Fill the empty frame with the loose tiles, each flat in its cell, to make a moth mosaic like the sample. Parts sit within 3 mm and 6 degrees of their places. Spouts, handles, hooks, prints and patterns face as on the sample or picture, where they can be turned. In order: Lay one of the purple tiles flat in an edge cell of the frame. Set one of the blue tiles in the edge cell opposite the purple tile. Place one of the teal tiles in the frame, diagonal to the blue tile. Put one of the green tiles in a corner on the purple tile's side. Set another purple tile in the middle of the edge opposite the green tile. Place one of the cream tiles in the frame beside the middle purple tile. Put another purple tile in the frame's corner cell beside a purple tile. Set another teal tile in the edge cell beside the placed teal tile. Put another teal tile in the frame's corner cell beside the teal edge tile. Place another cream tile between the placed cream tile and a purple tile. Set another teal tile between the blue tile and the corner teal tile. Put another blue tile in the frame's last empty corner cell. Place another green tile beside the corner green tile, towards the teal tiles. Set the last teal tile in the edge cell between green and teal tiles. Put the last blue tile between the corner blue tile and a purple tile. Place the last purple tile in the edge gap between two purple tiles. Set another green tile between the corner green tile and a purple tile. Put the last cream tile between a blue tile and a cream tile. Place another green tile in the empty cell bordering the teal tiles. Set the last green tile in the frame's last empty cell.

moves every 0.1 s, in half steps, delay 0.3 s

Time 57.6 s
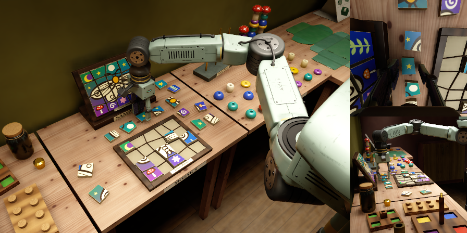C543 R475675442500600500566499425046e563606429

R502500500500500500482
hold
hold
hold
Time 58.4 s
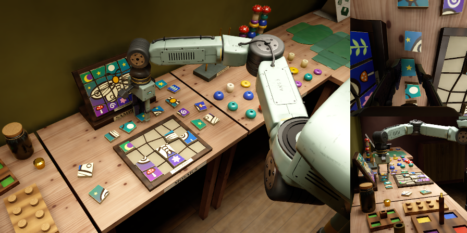C543 R475676442500600500566500425033e564607429

R500500500500500500504
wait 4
R500488500
R500478498
R503466497500492500500e507478495
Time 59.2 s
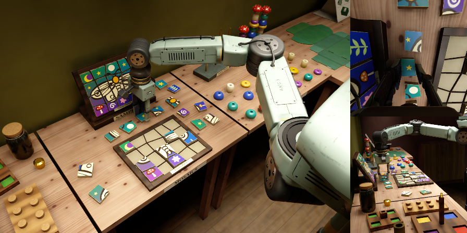C543 R475676442500600500566500425033e564607429

R508460491500480500500e509478496
R518462481500454500500e521482496
R529474471500426500500e533492497
R539484463500404500500e544498497
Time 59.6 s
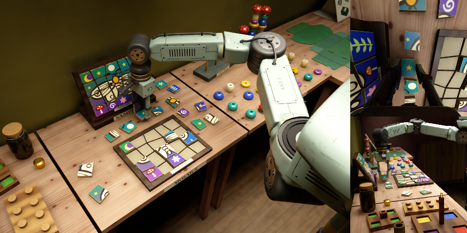C543 R475671442500600500568500427033e564605428

R542492458498394500500e547508498
R544498456498390500500e543516499
R544506458498392498500e541518499
R541512462500398498500e537518498
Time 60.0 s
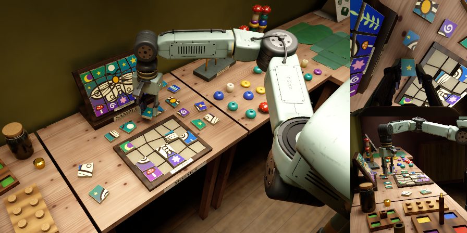C543 R481666435500600501596501473033e570603428

R534514466498410500500e535518497
R524514474498436500500
R513510486500462500500
R505506495
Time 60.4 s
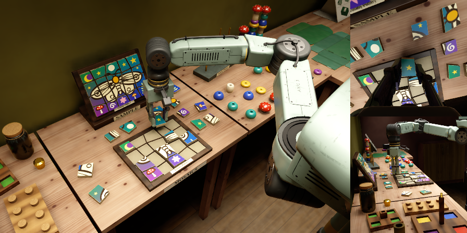C543 R490668427500600501589500545033e579606427

hold
hold
hold
R500508498
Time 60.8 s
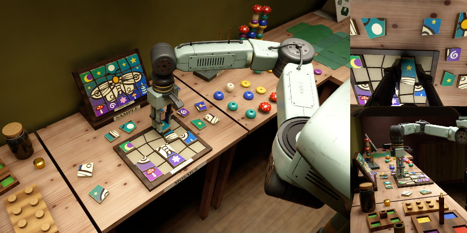C543 R493670424500600500576500565033e583608427

R502516498500498500500
R502520498
R500516500
R500510500
R500506500500500500510
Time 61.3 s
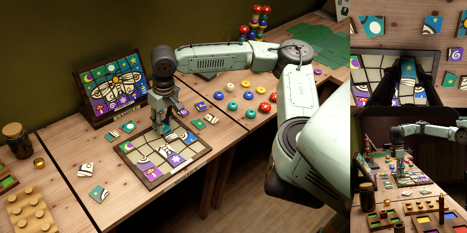C543 R493672424500600500575500566033e583609427

R500504500500500500506
hold
hold
hold
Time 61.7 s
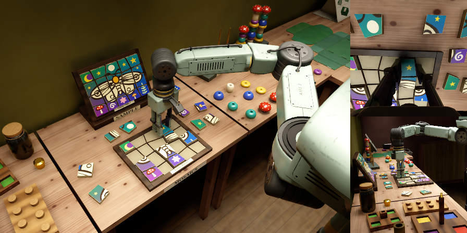C543 R493674424500600500575500566034e583610427

hold
R500490500
R500480500500500500516
R500476510
R500482527500502500500
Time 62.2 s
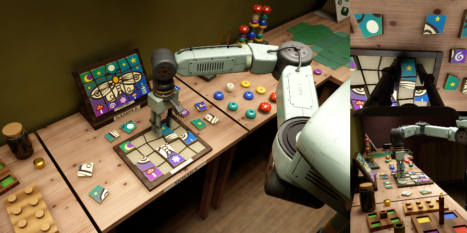C543 R493674424500600500575500566039e583610427

R507486561e507492497
R515490593500504498500e509496498
R526494618500506500500e511504498
R532498628500506500500e506506499
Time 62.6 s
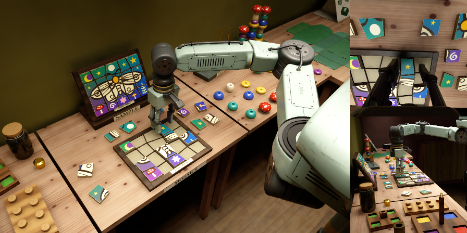C543 R493670426500600500576500566052e583609427

R534500636500506500500e498506502
R526500638502506500500e480510506
R504502634502506500500e450510512
R480506631502506498500e417512515
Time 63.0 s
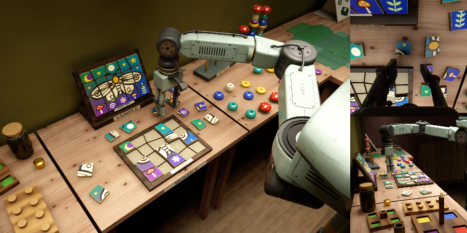C543 R497668448500600499578500563055e585610427

R453508617e391510512
R437510593502504500500e380514505
R446508562e402508499
R467508530
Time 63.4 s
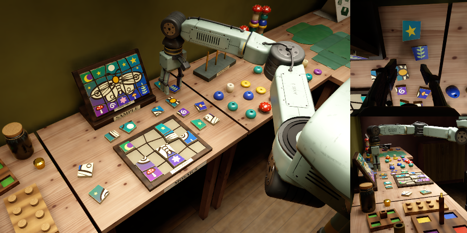C543 R499669477500600499581501559055e575612429

R485504511
hold
hold
R500500500502500500500
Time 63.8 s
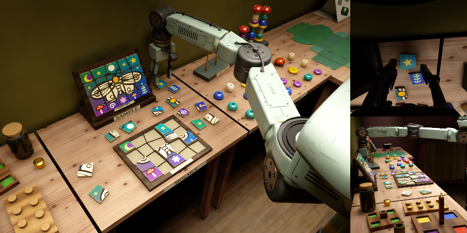C543 R490671490500600498582501558055e556614429

hold
hold
R498516500
R498530500
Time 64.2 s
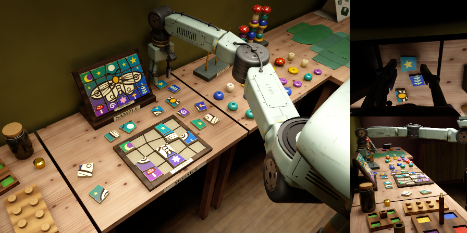C543 R489671491500600500582500558055e555614429

R498532500
R500520500
hold
hold
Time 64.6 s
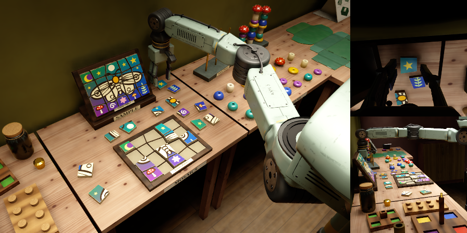C543 R489674491500600500582500558055e555615429

hold
R500500500500500500483
hold
hold
hold
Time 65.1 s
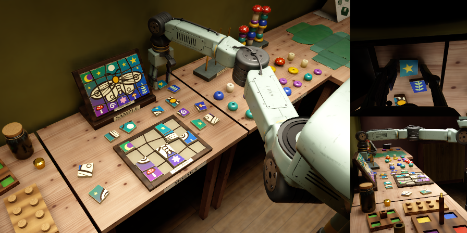C543 R489676491500600500582500558055e556617430

hold
hold
hold
R500500500500500500493
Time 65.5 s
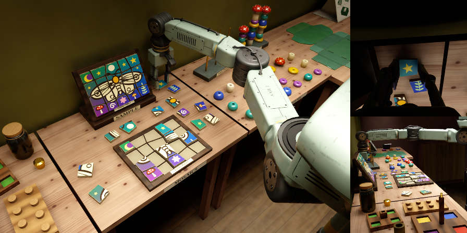C543 R489676491500600500582500558043e556617430

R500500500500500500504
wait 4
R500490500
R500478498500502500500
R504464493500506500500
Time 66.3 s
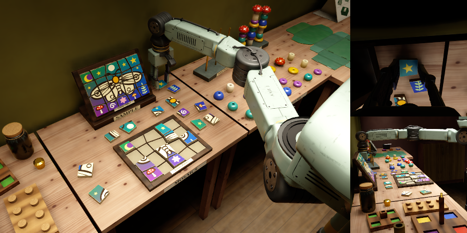C543 R489676491500600500582500558042e556617430

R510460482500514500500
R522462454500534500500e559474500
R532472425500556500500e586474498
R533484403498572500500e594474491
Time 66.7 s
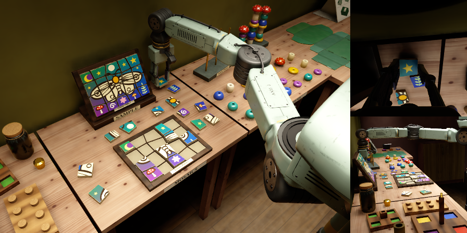C543 R489671490500600500583500555043e556615430

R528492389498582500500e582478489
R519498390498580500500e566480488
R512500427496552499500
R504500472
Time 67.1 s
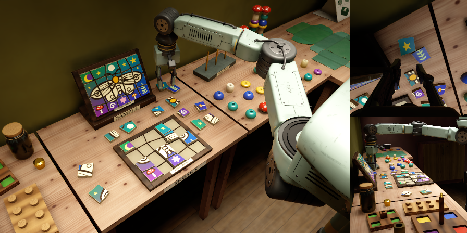C543 R495666474500600501598500518037e572610429

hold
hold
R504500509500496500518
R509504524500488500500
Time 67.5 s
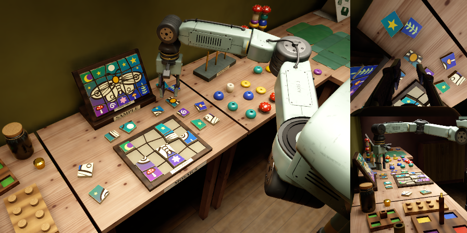C543 R497666462500600500599500487037e581607427

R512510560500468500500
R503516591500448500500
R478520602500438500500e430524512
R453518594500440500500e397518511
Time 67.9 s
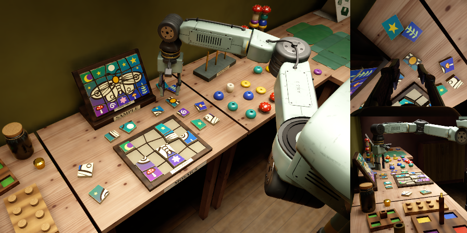C543 R498666465500600500600500494045e580608427

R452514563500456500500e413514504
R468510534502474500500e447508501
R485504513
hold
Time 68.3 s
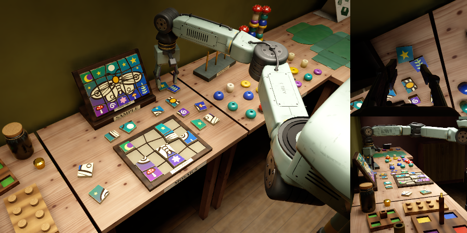C543 R493670484500600499594500533055e567612430

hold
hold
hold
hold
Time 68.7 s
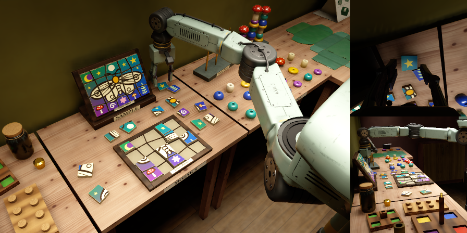C543 R490671487500600500592500540055e560613430

R500508500500500500497
R498518502
R498526502
R498524500
R500518500
R502512500500498500486
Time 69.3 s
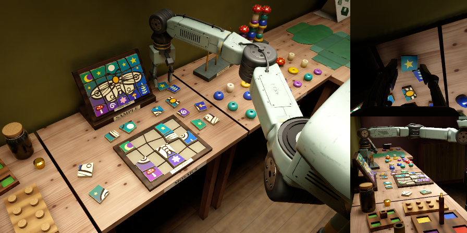C543 R490672487500600500592500540052e560614430

R503506503
hold
hold
hold
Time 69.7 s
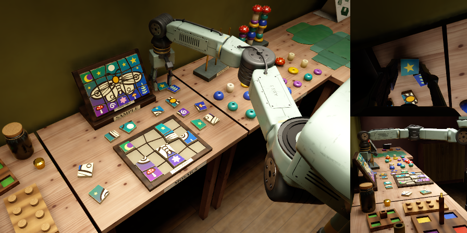C543 R490676487500600500592500540048e560616430

R502488500500500500493
R502476498500502500504
R508464493500506500500
R514462484500512500500
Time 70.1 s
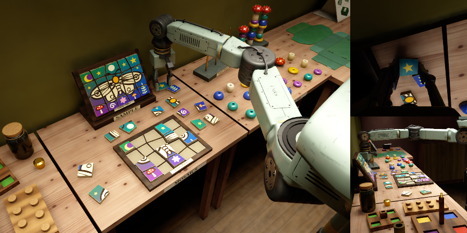C543 R490676487500600500591500541043e560616430

R531466462500528500500e558472496
R544474436500546500500e583470493
R545482412500560500500e592476489
R535490395498570502500e585482485
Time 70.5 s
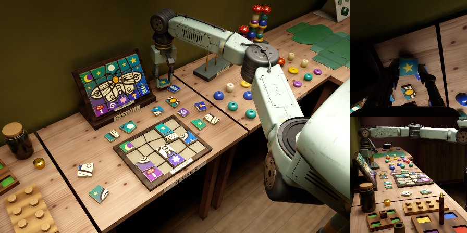C543 R492670486500600500593500537042e563614430

R518496387498574502500e565482485
R506498385496576499500e544480487
R496502385496574499500e527480489
R493506382498574500500e522480490
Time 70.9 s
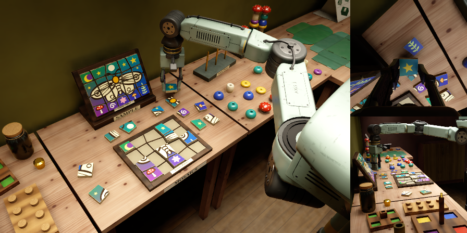C543 R500666470500600501600500499042e580608428

R494512392498568502500e518484492
R500514406498562502500
R502514435498544500500
R502510462498524500500
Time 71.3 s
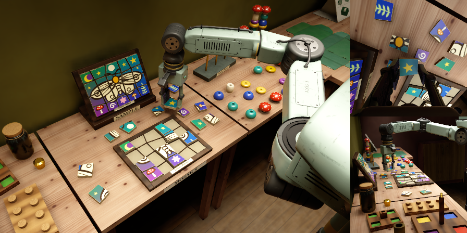C543 R500667446500600501586500448042e588604425

R501506486498510500500
R499502496
hold
hold
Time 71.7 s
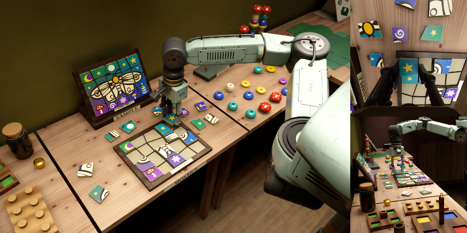C543 R500669432500600500565500424042e590602424

R500508500
R500518500
R498520500
R498516500
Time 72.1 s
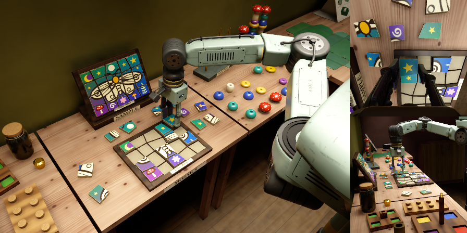C543 R500670431500600500564500423042e590603424

R500510500
R500506500500498500510
R500504500500498500506
hold
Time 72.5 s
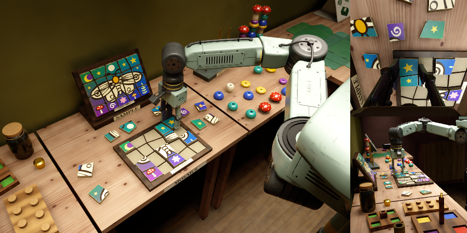C543 R500673431500600500564500423042e590604424

hold
hold
hold
R500490500
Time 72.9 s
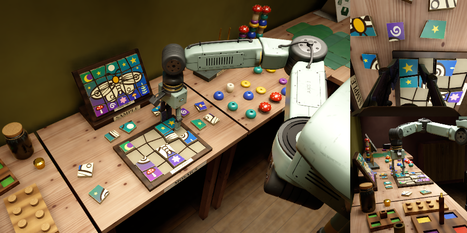C543 R500674431500600500564500424049e590605425

R502480500500500500512
R510476502
R521480507e521484490
R550486515500498500500e549488480
R579490521e576496469
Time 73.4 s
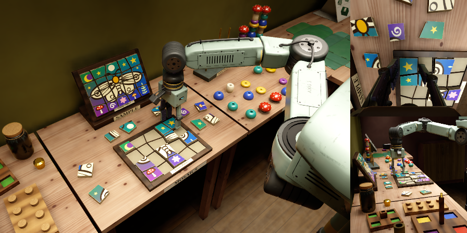C543 R500671431500600500564500424050e590604424

R605498526500496500500e593504458
R610502530500496500500e596506451
R606508529500496500500e589510449
R597510527500496500500e574512452
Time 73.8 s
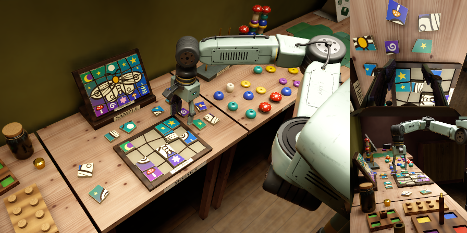C543 R515669435500600500566500425061e604602418

R566510518
R537508510498498498500
R514504503
hold
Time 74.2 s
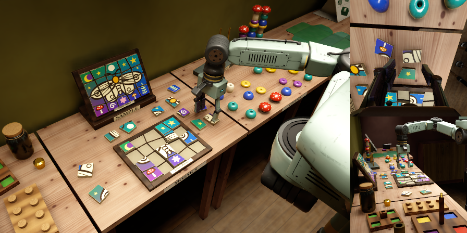C543 R533670440499600500568501426061e617604410

hold
hold
R500510502
R500520502
R500524502500498500500
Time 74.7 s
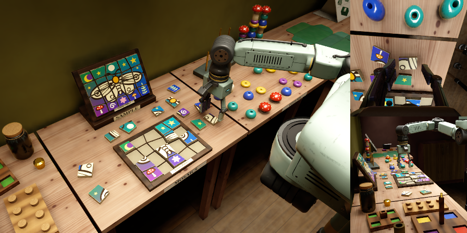C543 R536671441500600500568500427061e620605408

R500520502
R500512500
R500506500
R500502500
